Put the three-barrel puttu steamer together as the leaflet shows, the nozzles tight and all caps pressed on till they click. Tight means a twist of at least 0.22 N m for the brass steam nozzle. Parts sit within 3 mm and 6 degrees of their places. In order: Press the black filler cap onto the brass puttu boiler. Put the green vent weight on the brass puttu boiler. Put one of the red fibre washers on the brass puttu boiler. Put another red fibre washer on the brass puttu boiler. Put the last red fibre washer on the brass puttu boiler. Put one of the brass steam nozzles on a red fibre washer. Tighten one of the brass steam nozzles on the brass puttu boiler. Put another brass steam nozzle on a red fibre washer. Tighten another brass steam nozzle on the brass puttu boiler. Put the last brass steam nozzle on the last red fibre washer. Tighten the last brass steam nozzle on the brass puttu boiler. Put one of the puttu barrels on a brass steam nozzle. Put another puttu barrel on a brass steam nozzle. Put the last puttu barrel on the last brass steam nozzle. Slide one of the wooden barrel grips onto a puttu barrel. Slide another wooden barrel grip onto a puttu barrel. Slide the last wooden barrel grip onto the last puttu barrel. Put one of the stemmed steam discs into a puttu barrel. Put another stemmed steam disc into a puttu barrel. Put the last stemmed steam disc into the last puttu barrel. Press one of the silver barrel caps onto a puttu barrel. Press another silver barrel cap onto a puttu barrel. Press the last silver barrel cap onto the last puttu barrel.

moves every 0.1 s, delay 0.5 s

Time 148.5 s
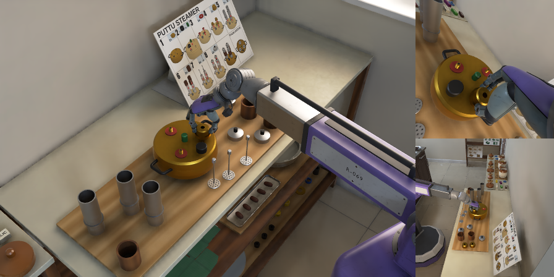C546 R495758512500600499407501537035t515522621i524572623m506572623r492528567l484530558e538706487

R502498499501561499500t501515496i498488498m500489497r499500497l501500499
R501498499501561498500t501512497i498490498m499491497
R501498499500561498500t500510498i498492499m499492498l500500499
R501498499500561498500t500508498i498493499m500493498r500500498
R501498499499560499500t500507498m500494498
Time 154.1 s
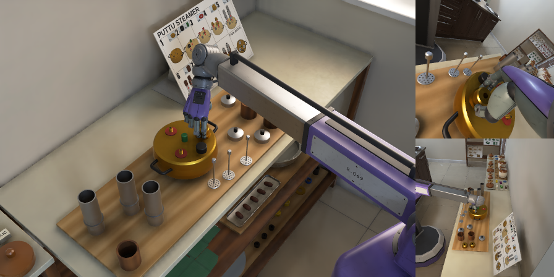C546 R495759512499600500472500404034t515520621i524569623m507570622r492530574l483531565e514708521

R503502500500560500500r500500496l500501498
R503502500500560499500r500500496
R503502500500561499500
R504502499500561499500
R504502499500560499500
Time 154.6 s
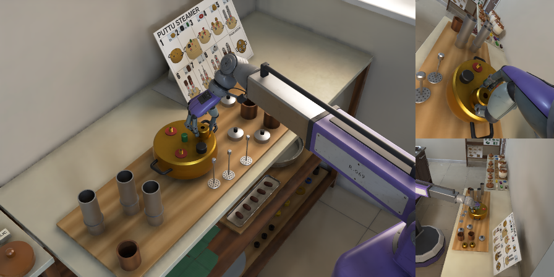C546 R494759512500600499402499479034t515521622i523569623m506570622r492529568l483531558e536708502

R503502499500559499500
R503502498500550499500
R503502498500540499500
R503502499499534499500
R502502499499532499500
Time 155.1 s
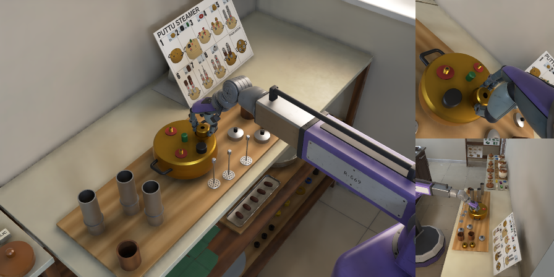C546 R494759513499600499424500565034t515521622i523570623m506571623r492529565l483531557e537707482

R502501498499532499500
R502501498499531500500
R502502498499531500500
R502502498499532500500
R503501498499532500500
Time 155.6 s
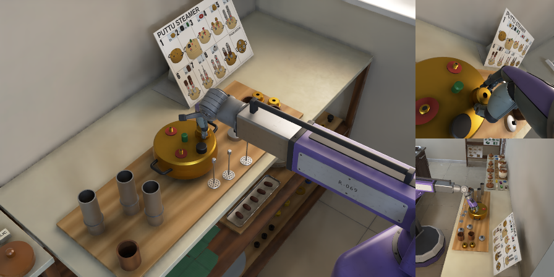C546 R495759513499600500488499599034t516521622i524570623m506571623r492529565l483531557e523708470

R503501498498531500500
R502501498498521500500t511530489i498483496r500500498
Rt510525492i498487497m498484494
R502498498499504501500t505510498i499496499m499494498r500500499
R502495498t501500500i499501500m500501500r500500501
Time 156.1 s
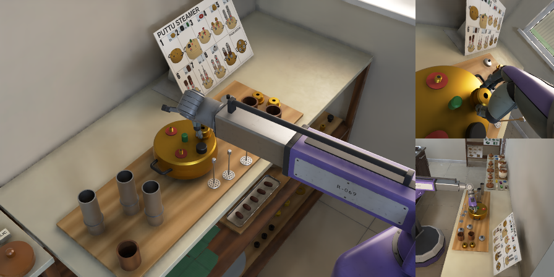C546 R495759513500600501539499592033t511521621i524569623m507571623r492529565l483531557e509708470

R502494498t501499500i499501500
R502495499t501499500i499501500
Rt500499500m500500499
Rt500497500i500501500m500502500r500500499
Rt501495500i500506500m500506500r500500503l500500502
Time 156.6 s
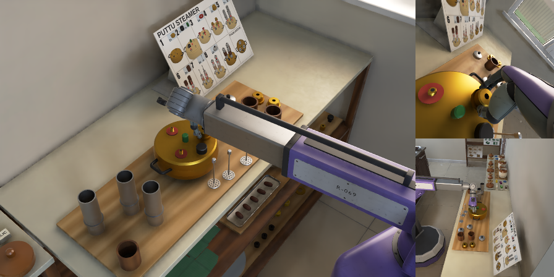C546 R495759513500600500559500581034t508521621i525568623m507572623r492529565l483531557e502708473

Rt504493500i500512499m500509500r499501505l500500508
Rt504495501i500510500m499506500l500500505
R501498500t504498501i500505500r500501503l500500508
R501494500r500501503l499501505
R502488500r500501503
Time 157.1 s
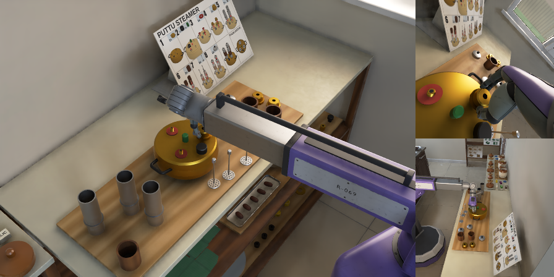C546 R495758512500600500560500580040t509518621i524572623m507575623r492529566l483531557e502706473

R505479504r500501503l500501504
R510474511500499500500r500501503
R520480524500497500500t501501500r500501503
R529492535500493500500l500501502
R533503541500488500500
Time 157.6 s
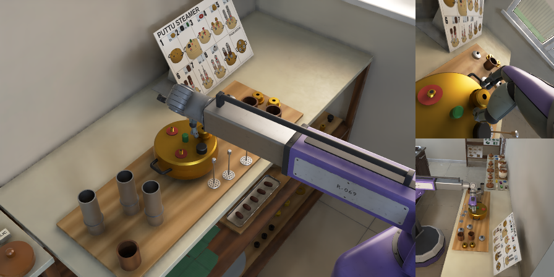C546 R495757512499600500560500580054t514513622i524582623m506582623r492530573l482531566e502706473

R533509541500483500500
R532511540501481500500
R532512540501480500500
R532511540501480501500
R532511540501480501500
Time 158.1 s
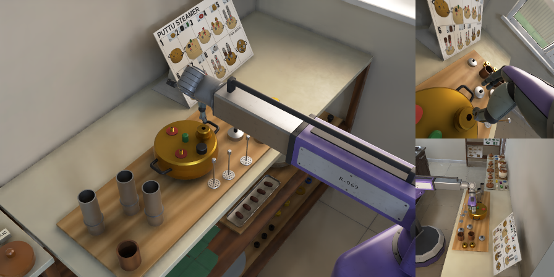C546 R503749523500600499555501584053t515513622i524582623m506582623r492532578l482532569e509699480

R532511539501480501500
R532512539501480500500
R532512540501480500500
R532511540501481501500
R531510538501482501500
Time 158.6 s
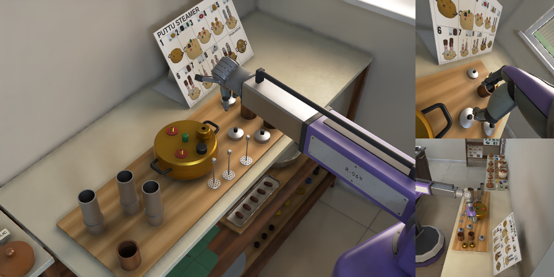C546 R518755543500600499525501597053t515514622i524582623m506582623r492532578l482533570e529703495

R529511535501484501500
R526514532500487501500
R523516528500492500500
R518518522500496500500
R513518515
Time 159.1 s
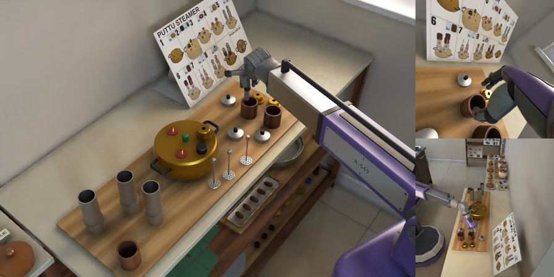C546 R534761565500600500489500599053t515514622i524582623m506582623r492532578l482533570e553709516

R507516507
R504513503
R502508500
R501505500
hold
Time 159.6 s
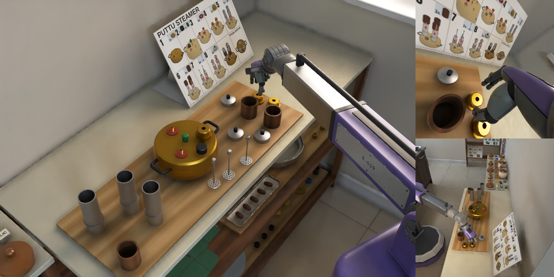C546 R543769577500600499476501597053t515514622i524582623m506582623r492532578l482533570e563715528

R501500499
hold
hold
hold
R500504499501500500500
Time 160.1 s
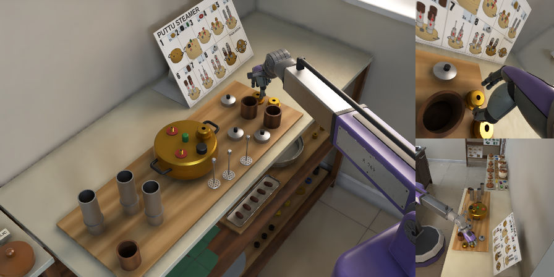C546 R544774579500600499476501597053t515514622i524582623m506582623r492532578l482533570e564720530

R500510499
R500513499
R500512499t500501500i500498500m500498500l500500501
R500508499t500505500i500495500m500495500
R501504499t500508500i500492500m500492500
Rt500510500i500490500m500490500
Ri500490500
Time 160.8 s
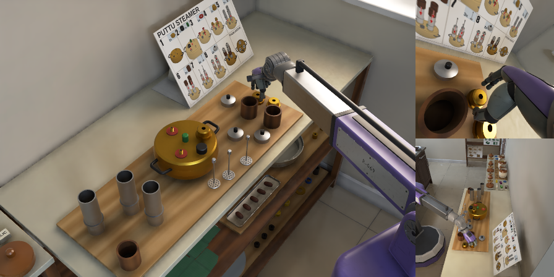C546 R544777579500600500476500597053t515514622i524582623m506582623r492532578l482533570e564723529

Rt500501500i500497500m500499500
Rt500501498i499497499m500497498r500499499l501500499
Rt501510496i499494498m500493497r500499496l501499497
Rt502517495i498490498m500490497l502499496
Ri499492499r500499496l502499496
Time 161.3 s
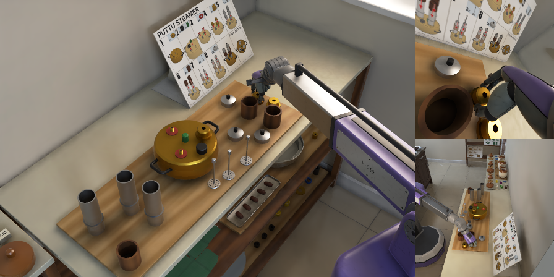C546 R544780579500600500476500597037t515521623i524573623m506573623r492532578l481533570e564726529

Rt501519495i499489499m499489498r500499496l502500496
Rr500499496l501499496
Rt501520495i499489498r500499496l501499496
Rr500499496l501499496
R501498500r500499496l501500496
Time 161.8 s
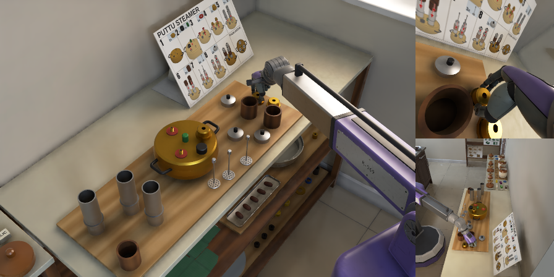C546 R544780579500600500476500597035t516521621i524571623m506571622r492531575l483531566e564726529

R501496500r500499496
R501490499r500499496l500500498
R500482499
R499469498r500500497l500501499
R498457496
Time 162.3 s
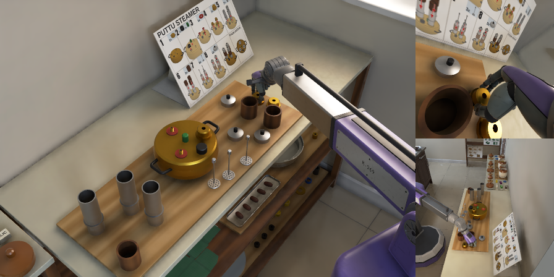C546 R544780579500600500476500597034t515521622i524570623m506570623r492529570l484530560e564726529

R495447492
R491445486500499500500r500501498
R483451476500497500500
R476462467500494500500
R471477461500489500500
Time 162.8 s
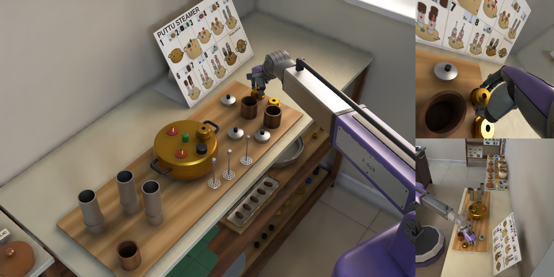C546 R544772579500600500476500597034t515521622i524570623m505570623r492528566l483531557e564721529

R468488458500483500500
R469495458499480500500
R469496458499479500500
R470496459499479501500
R469496459500479501500
